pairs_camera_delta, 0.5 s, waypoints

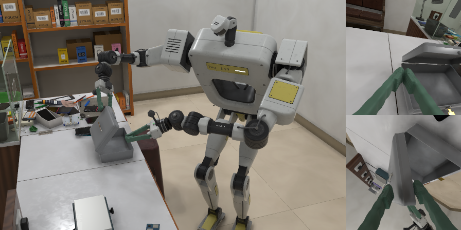R -355 -30 1946, 12 87 -48, 61 32 72, 42. L -208 109 1735, -93 34 15, -5 -51 86, 0. Camera 988, -1 -90 -43

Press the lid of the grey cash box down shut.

R: position x=+37 y=+27 z=+20 rotation rx=-2.3 ry=-18.0 rz=+9.7 grip=+5 | L: position x=+0 y=+0 z=+0 rotation rx=+0.1 ry=+0.1 rz=+0.1 grip=+1
